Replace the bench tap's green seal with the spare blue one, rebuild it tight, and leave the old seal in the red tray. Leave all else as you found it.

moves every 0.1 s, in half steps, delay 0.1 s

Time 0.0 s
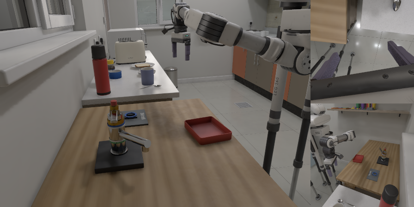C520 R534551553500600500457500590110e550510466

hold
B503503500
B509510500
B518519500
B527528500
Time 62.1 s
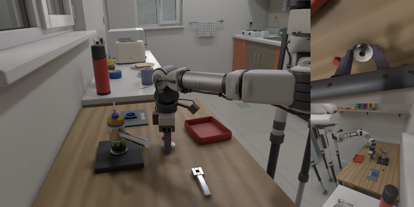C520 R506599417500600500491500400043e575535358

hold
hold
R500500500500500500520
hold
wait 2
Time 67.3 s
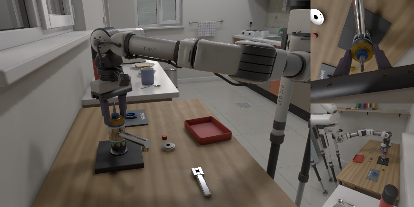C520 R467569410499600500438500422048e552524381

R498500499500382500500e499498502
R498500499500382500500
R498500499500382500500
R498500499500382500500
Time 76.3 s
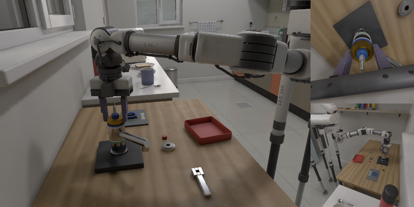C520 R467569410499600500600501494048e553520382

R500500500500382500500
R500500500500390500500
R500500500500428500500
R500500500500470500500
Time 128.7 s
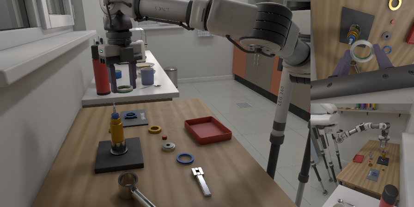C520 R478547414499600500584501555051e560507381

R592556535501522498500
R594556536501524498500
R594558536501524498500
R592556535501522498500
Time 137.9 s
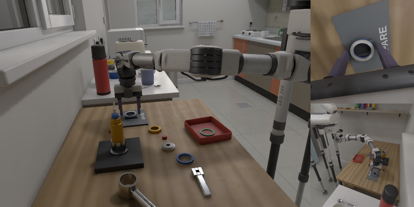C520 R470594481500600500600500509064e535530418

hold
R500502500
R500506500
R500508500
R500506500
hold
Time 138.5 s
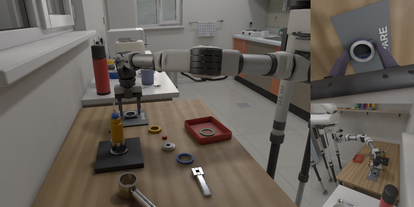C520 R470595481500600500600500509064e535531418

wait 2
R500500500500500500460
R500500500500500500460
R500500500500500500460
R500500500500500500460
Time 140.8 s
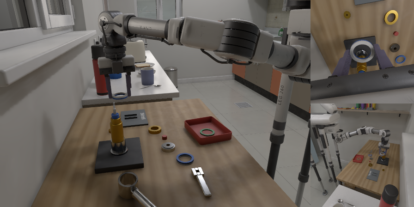C520 R468557434500600500598500521051e547514394

R495466396500494500500
R495480410498494499500
R498490431
R499496459500496500500
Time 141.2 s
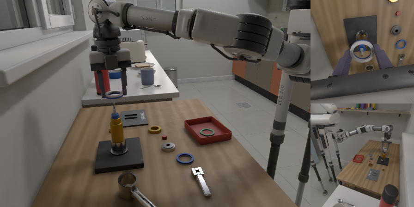C520 R467551414500600500597500525051e552511388

R499500481500498500500
hold
R500502500
hold
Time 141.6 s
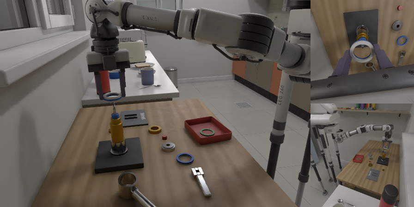C520 R467550410500600500596500526051e552511387

R500510500
R500526500
R500550500
R500570500
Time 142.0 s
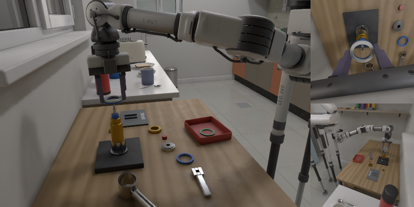C520 R467554410500600500596500526051e553512386

R501572503
R500558500
R500538500
R500526500
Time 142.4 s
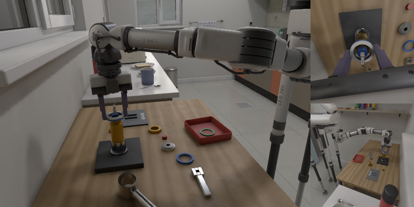C520 R467567410500600500596500526051e553518383

R499520502
R500520500
R500522500
R500530500
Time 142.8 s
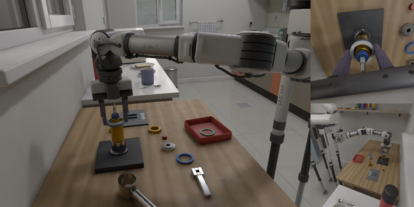C520 R467571410499600500596501526051e553520382

R500532500500500500500
hold
hold
hold
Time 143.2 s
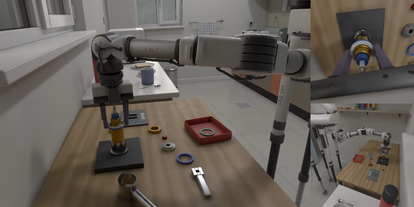C520 R467573410499600500596501526051e553521381

R500516500501500498514
hold
hold
hold
R501496498
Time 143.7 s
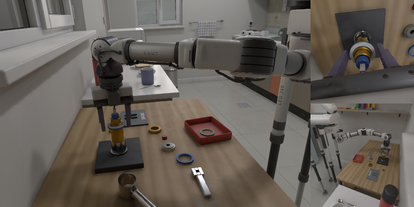C520 R467575410500600501596500526065e553522381

R501480498
R498460499
R499436502501494503500
R499420502503490504500
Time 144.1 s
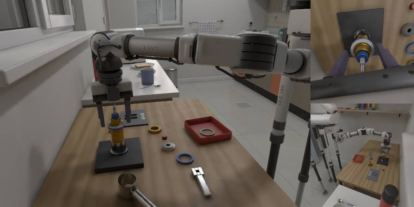C520 R467570410500600501596500527065e553520382

R500414500504488502500
R500422496504488502500
R504454484504488502500
R510492464504486502500
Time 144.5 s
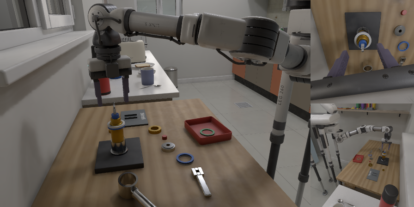C520 R467553410497600503594502535065e554513384

R516530443505486503500
R520554427505486503500
R523566417505484503500
R524568415507484504500
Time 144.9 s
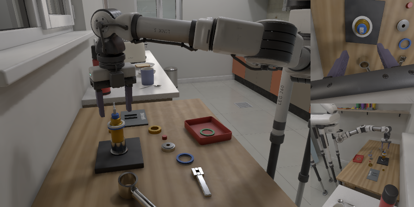C520 R471560398495600506590502544065e559515376

R525566414507484504500
R525568414505484503500
R523566417506484501500
R521562421506484501500e536544465
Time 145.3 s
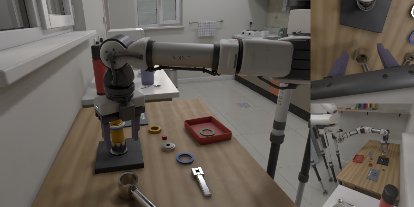C520 R475574380492599509584502554065e568522365

R517548437505488503500
R512534455504492502500
R507516479
hold
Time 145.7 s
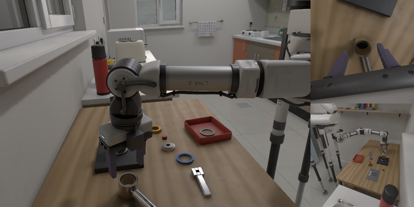C520 R478583368490599513579500561065e574529359

R500500500
hold
R500504500500500500497
R498520499500502500497
R498538499500506500500
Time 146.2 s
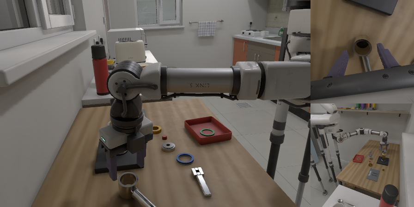C520 R479584368490599512580500561065e574530359

R498540499
R500532500
R499516502
hold
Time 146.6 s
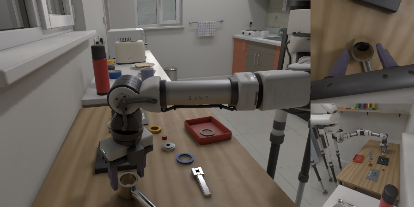C520 R478591368491599513581500559062e574533359

R500500500
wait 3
R500500500500500500460
R500500500500500500460
R500500500500500500460
hold
hold
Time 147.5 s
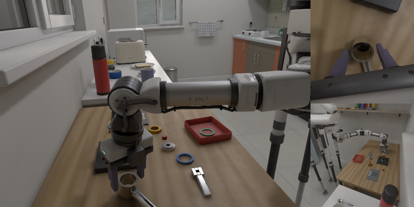C520 R478591368490599513581500559058e574534359

R500500500500500500460
R500500500500500500490
R500500500500500500490
R500492500500500500490
R500476500
R497452505498500499500
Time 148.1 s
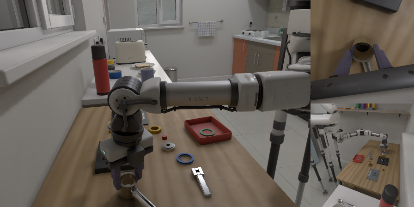C520 R478591368490599513581500559048e574533359

R497428514
R493414530495500497500
R488410545495500497500
R485410555494498495500
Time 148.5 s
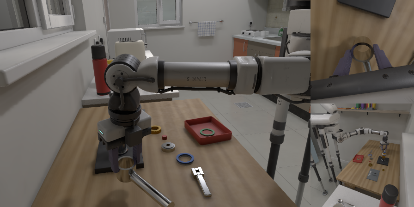C520 R478578371491599511581501559048e573527361

R486412558494498495500
R486412558494498495500
R486412558494500495500
R484416561494500495500
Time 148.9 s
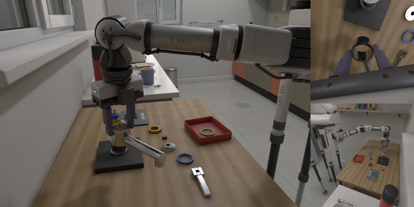C520 R475560382494600507580500560048e567516369

R482424569493498496500
R477442578493498496500
R475466586494498495500
R478486581496500495500
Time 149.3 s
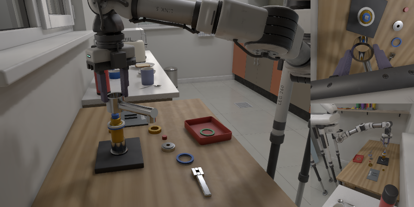C520 R471545397497600503580501560048e559508380

R483496563495500497500
R490500537
R496500516
hold
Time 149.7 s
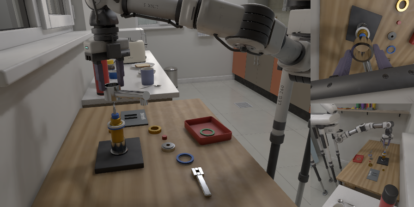C520 R468543410499600500580501561048e553507390

hold
hold
R500518500
R500538500499502497500
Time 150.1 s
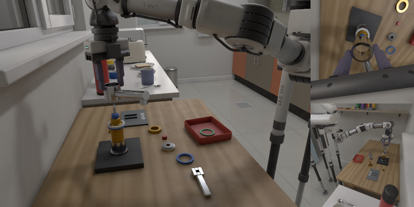C520 R467543410499600500579501561048e553507390

R500562500
R500570500
R501564498
R501546498
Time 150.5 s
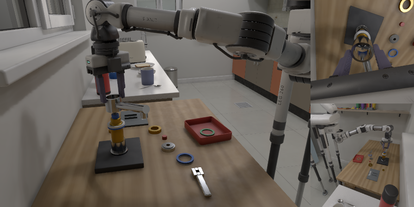C520 R467554410500600500580500560048e553511387

R502530501
R502520501
R500516500
R500518500
